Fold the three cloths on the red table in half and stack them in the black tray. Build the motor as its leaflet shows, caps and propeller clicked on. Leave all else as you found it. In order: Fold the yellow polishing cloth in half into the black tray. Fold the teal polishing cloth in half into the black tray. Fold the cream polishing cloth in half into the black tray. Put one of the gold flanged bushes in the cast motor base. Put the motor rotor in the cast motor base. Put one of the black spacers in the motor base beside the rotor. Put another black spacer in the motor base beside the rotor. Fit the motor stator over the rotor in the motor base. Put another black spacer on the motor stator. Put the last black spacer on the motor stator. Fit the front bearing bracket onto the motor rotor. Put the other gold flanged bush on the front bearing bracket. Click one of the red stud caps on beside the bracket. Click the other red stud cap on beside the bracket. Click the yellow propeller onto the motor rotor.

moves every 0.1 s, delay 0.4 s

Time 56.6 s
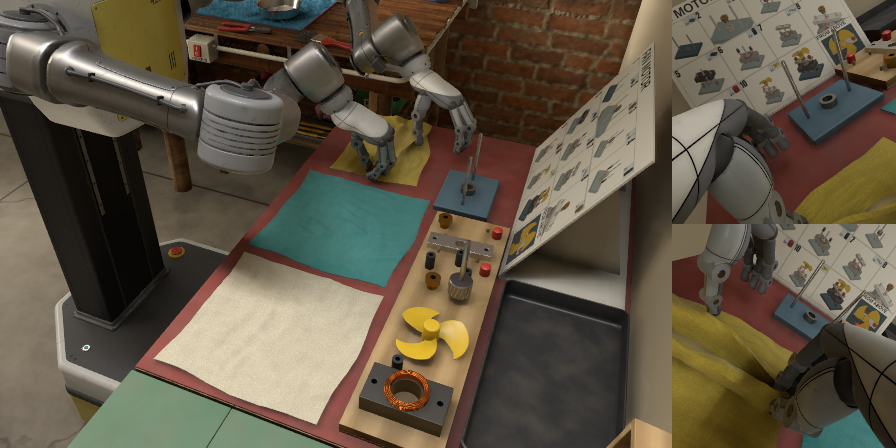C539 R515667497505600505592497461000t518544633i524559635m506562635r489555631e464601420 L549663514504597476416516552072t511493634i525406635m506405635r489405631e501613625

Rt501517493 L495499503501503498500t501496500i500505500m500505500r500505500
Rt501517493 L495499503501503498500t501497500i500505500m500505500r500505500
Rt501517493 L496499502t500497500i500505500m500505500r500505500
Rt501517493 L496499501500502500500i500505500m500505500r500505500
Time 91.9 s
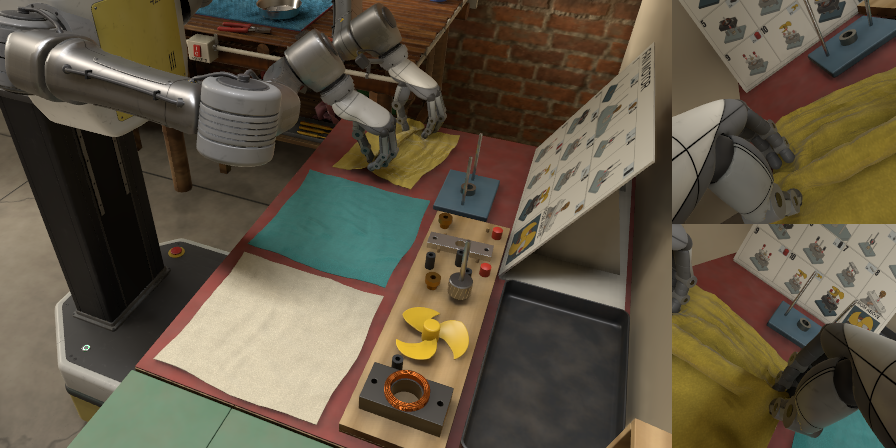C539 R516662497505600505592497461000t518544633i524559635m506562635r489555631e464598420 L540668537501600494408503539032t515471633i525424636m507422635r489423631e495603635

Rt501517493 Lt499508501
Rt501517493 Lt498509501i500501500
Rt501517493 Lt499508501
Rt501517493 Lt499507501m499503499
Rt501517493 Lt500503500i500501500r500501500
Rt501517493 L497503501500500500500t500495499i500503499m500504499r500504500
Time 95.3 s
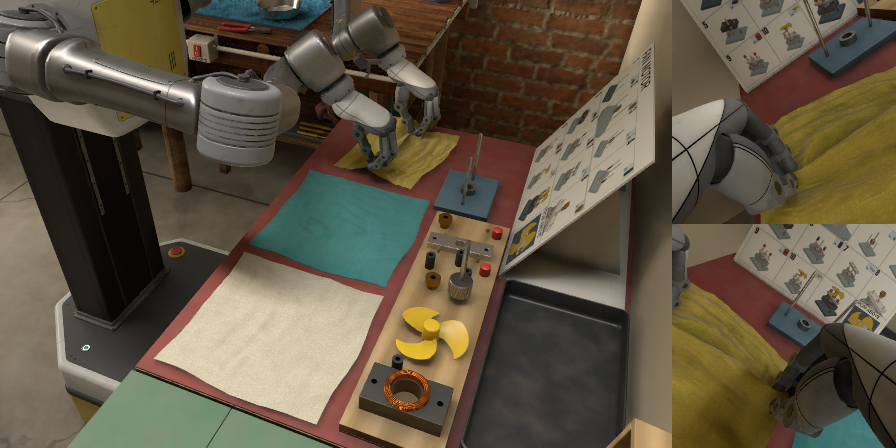C539 R516662497505600505592497461000t518544633i524559635m506562635r489555631e464598420 L540668537502600493408504539000t518455632i524439634m506437634r489440631e494604636

Rt501517493 Lt501487495i499509497
Rt501517493 Lt501487495m499505498
Rt501517493 Lt501487495i499510497
Rt501517493 Lt501487495m499506498r500501500
Rt501517493 Lt501486495
Rt501517493 Lt501486494
Rt501517493 Lt501485494i498510496m500506498r500501500
Rt501517493 Lt501485494
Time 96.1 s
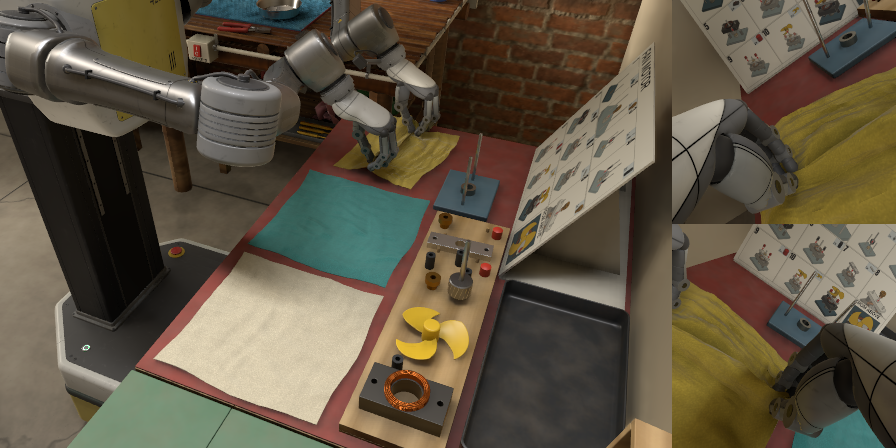C539 R516662497505600505592497461000t518544633i524559635m506562635r489555631e464598420 L540668537502600493408505539000t518454632i525439634m506439635r489442631e494604636

Rt501517493 Lt501485494
Rt501517493 Lt501485494i499511496r500501500
Rt501517493 Lt501485494
Rt501517493 Lt501485494
Rt501517493 Lt501485494
Rt501517493 L498499500t501485493m500506497
Rt501517493 Lt501485493
Rt501517493 L498497500t501485493
Rt501517493 L498495500500500501500t501485494
Rt501517493 L498493500t501485494
Rt501517493 L499492499t501485494
Rt501517493 L499492500501500500500t501485494
Rt501517493 L498492500t501485494
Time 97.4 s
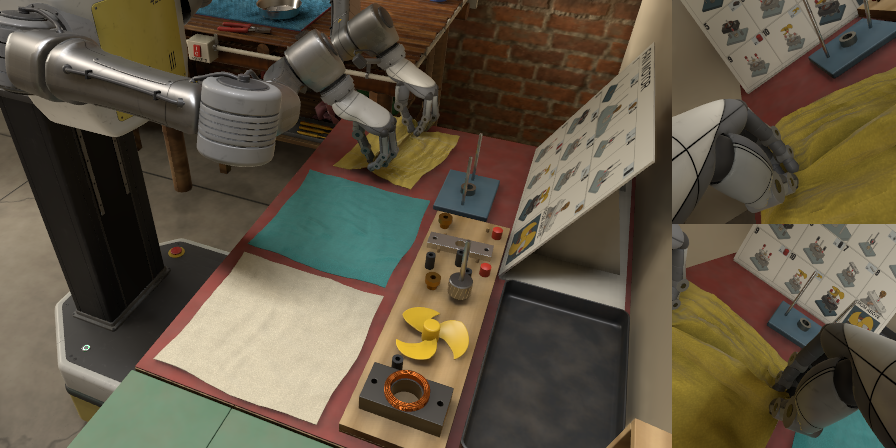C539 R516662497505600505592497461000t518544633i524559635m506562635r489555631e464598420 L540667537502600493408505539000t518454632i525440635m506440635r489444632e494603636

Rt501517493 L498492500500500501500t501485494
Rt501517493 L498493500500500501500t501485494
Rt501517493 L499493500t501485494
Rt501517493 L499494500t501485494
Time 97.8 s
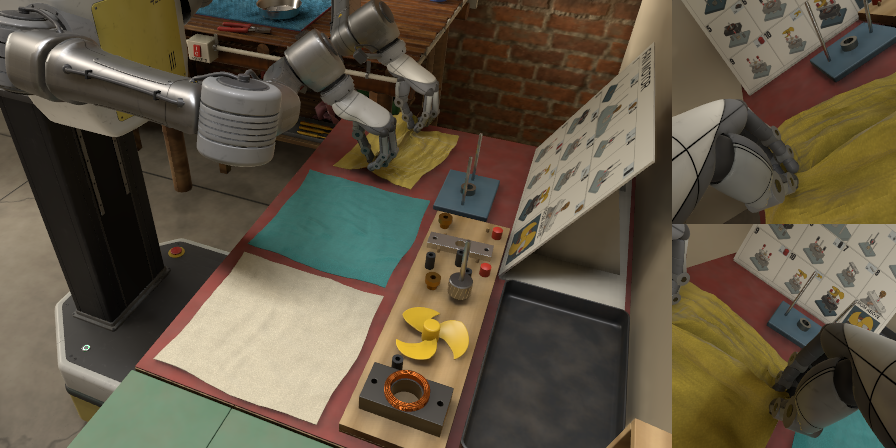C539 R516662497505600505592497461000t518544633i524559635m506562635r489555631e464598420 L539665537501600494408504539000t518454632i525439635m506441634r489444632e494602637

Rt501517493 L499496500t501485494
Rt501517493 Lt501485494
Rt501517493 Lt501485494
Rt501517493 Lt501485494m500506498
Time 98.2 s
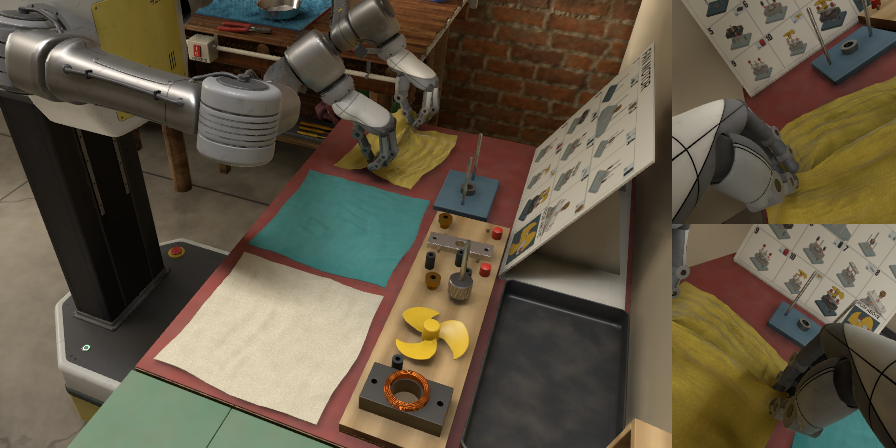C539 R516662497505600505592497461000t518544633i524559635m506562635r489555631e464598420 L539662538500600494408503539000t518454633i525439635m506441634r489444632e494600637

Rt501517493 Lt501485494
Rt501517493 Lt501485494r500501500
Rt501517493 Lt501484493i498511496
Rt501517493 Lt501484493
Rt501517493 L499498500t501484493
R499497500t501517493 L499497500t501484493i497511496
R499496499t501517493 L499496499t501484493
R500494499t501517493 L498494499t501484494
R501493499t501517493 L498493499t501484493
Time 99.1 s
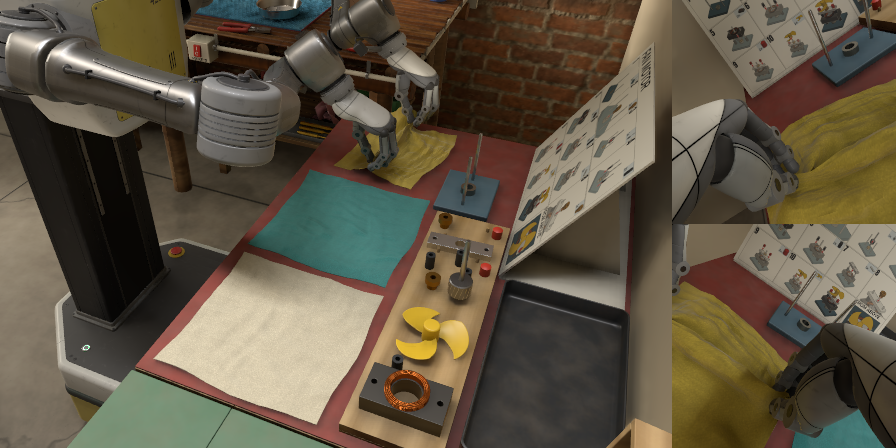C539 R516662497505600505592497461000t518544633i524559635m506562635r489555631e464598420 L539662538500600494408503539000t518454633i525440635m507441635r489445632e494599637

R501491498t501517493 L499491500t501484493i498512495
R502489498t501517493 L499489499t501484493r500501500
R502487498t501517493 L499487499t501484493
R502487498t501517493 L499487499t501484493
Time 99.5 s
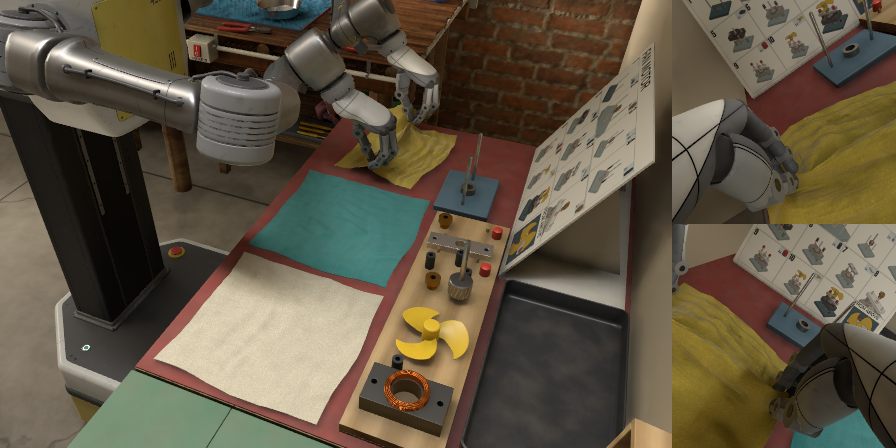C539 R516661497505600505592497462000t518544633i524559635m506562635r489555631e464597420 L539661538500600494408503539000t518454633i524439635m507441635r489445632e494599637

R502487498t501517493 L499487500499500500500t501484493e499490501
R503487498t501517493 L499486499t501484493
R503486498t501517493 L499486499t501484493
R502486498t501517493e499489498 L500486499t501484493
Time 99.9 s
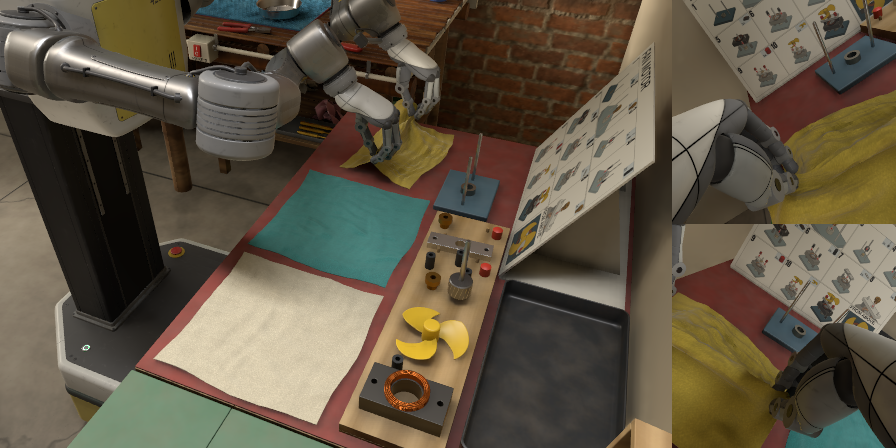C539 R517657497505600505592497461000t518544633i524559635m506562635r489555631e464595419 L539657537500600494408503539000t518454633i524439635m507441635r489445632e493596637

R502487498t501517493 L500487500t501484493
R502487498t501517493 L500487499t501484493
R503486498t501517493 L500486499t501484493
R503487498t501517493 L500486499t501484493
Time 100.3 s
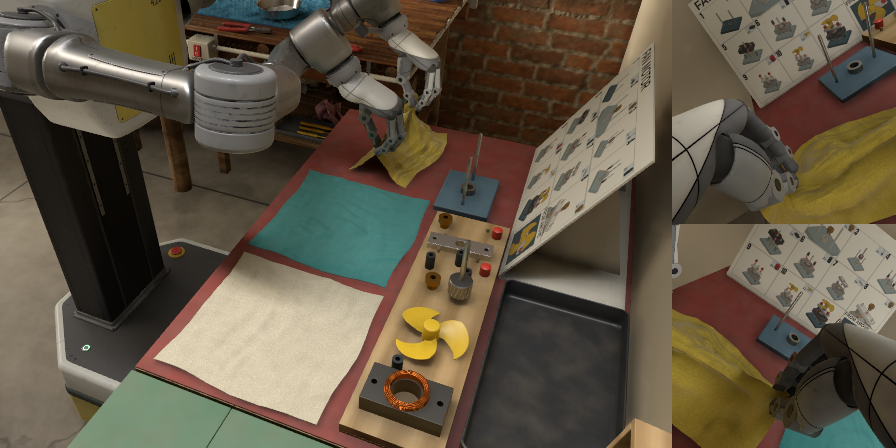C539 R519652496505600505592497461000t518544633i524559635m506562635r489555631e464592419 L539652537500600493408503539000t518454633i524439635m507441635r489446632e493593637

R503487498t501517493 L500487499t501484493
R502487498t501517493 L500487498t501484493
R503486498t501517493 L501487498t501484493
R503487498t501517493 L501486498t501484493
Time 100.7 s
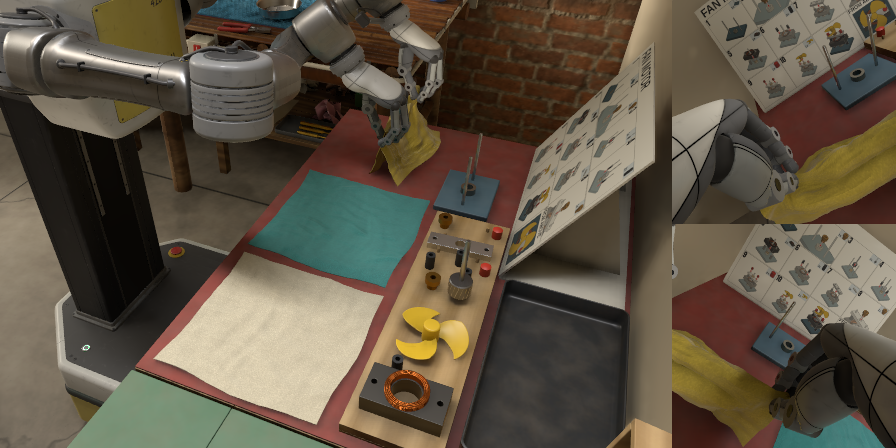C539 R520646495505600505592497461000t518544633i524559635m506562635r489555631e463588419 L540647537500600493408503539000t518454633i524439635m507441635r489446632e493590637

R503487498t501517493 L501487498t501484493
R503487498t501517493 L502487498t501484493
R503488498t501517493 L501488498t501484493
R502490498t501517493e499494498 L501489499t501484493
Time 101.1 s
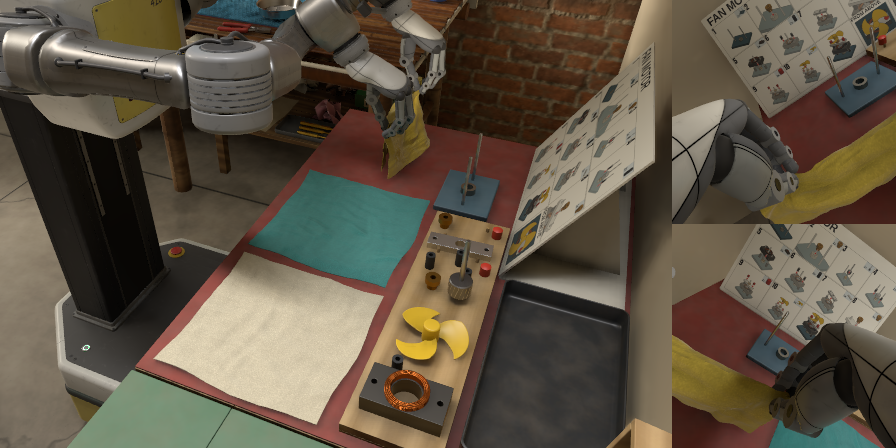C539 R521642495505600505592497462000t518544633i524559635m506562635r489555631e463585418 L540642537500600493408503539000t518454633i524439635m507441635r489446632e493588637

R501492498t501517493e499492499 L501491499t501484493
R501493498t501517493e500495501 L500493499499500500500t501484493
R500495499t501517493 L499495499t501484493
R500496499t501517493 L500496499500500500500t501484493
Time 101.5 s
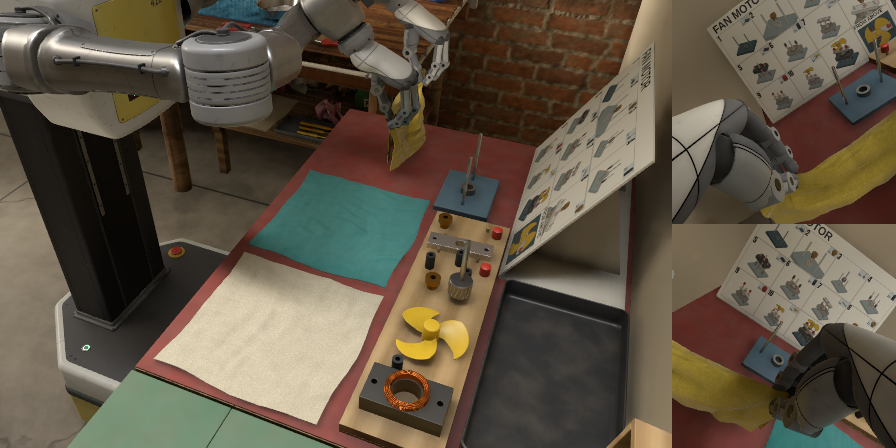C539 R523637494505600505592497461000t518544633i524559635m506562635r489555631e462582418 L541637536500600493408503539000t518454633i524439635m507441635r489446632e493586636

Rt501517493 Lt501484493
Rt501517493 Lt501484493
Rt501517493 Lt501484493
Rt501517493 Lt501484493
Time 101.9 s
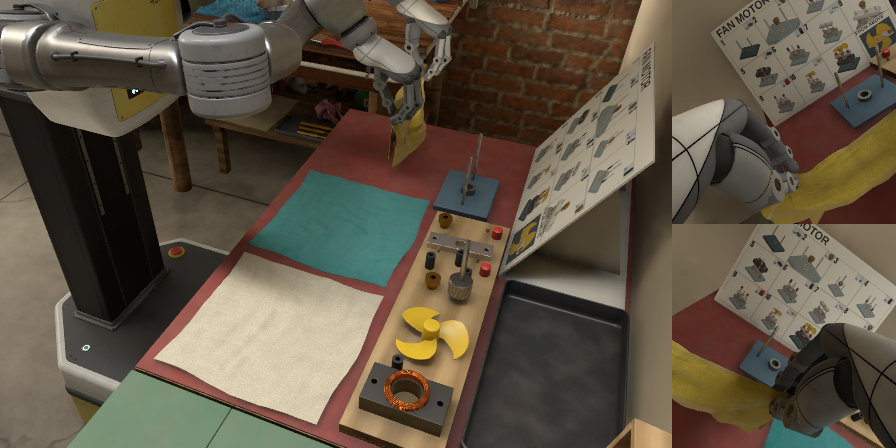C539 R524634494505600505592497461000t518544633i524559635m506562635r489555631e462580418 L542634536500600492408503539000t518454633i524439635m507441635r489446632e493584636

Rt501517493 Lt501484493
Rt501517493 Lt501484493
Rt501517493 Lt501484493
Rt501517493 Lt501484493
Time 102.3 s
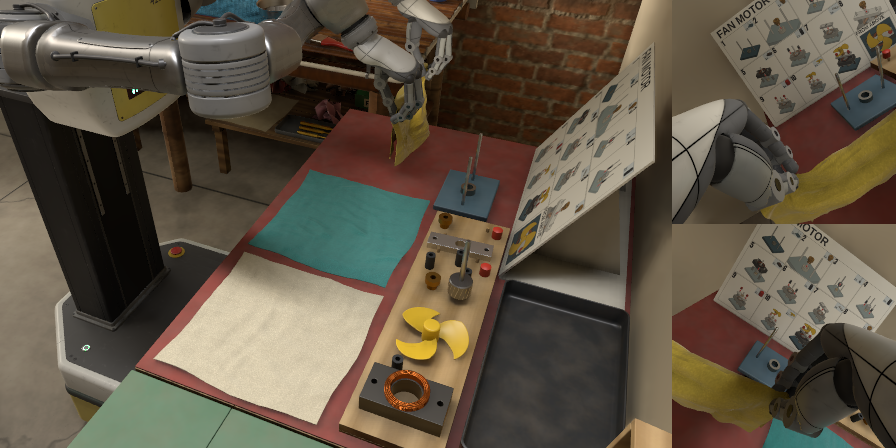C539 R524634493505600505592497461000t518544633i524559635m506562635r489555631e462580418 L542634536500600492408503538000t518454633i524439635m507441635r489446632e493584636

Rt501517493 Lt501484493
Rt501517493 Lt501484493
Rt501517493 Lt501484493
Rt501517493 Lt501484493
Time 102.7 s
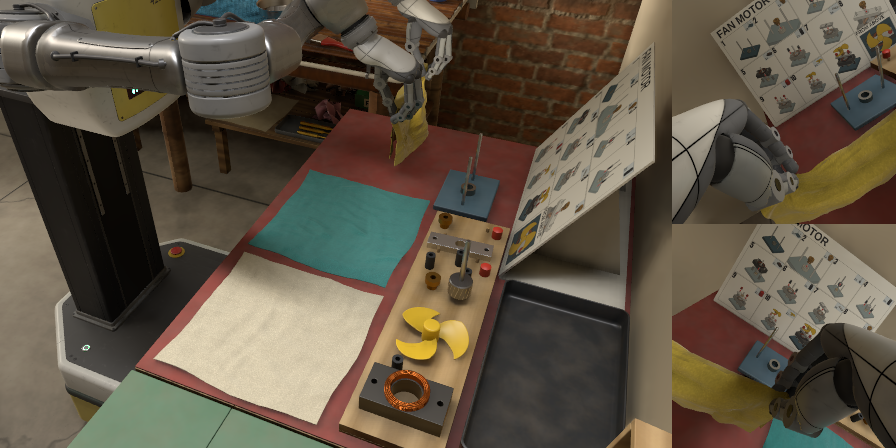C539 R524634494505600505592497461000t518544633i524559635m506562635r489555631e462580418 L542634536500600492408503539000t518454633i524439635m507441635r489446632e493584636

Rt501517493 Lt501484493
Rt501517493 Lt501484493
Rt501517493 Lt501484493 B500497500
Rt501517493 Lt501484493 B501489500
